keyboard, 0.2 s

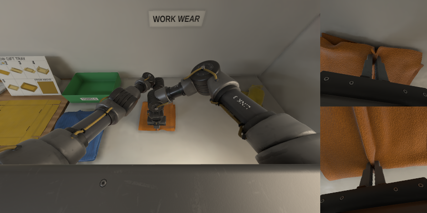R -20 684 295, 0 100 0, 100 0 -4, 7. L -9 684 485, 0 100 1, 100 0 -5, 8. Base. Head 0 56. Camera 704, 0 83 56, 100 0 0

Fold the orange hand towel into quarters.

R> r10 x1 L> r10 x4
